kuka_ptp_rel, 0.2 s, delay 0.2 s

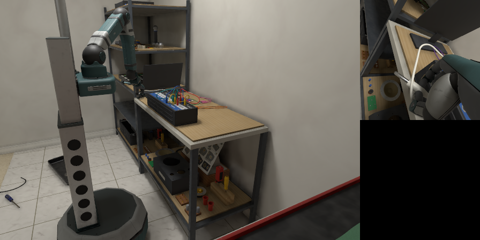R joints -44 47 128 -34 0, 385 333 870, 3 3 -100, 72 69 4, 1, tips 17 35 106, 18 59 107, 6 45 63. Torso joints 736. Base. Camera -73 -1338 1339, 40 85 -35, 91 -42 0

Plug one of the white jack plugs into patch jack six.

PTP_REL {A1 1.08, A2 -6.39, A3 2.09, A4 4.36, A5 -0.17}
GRIP(0.0)
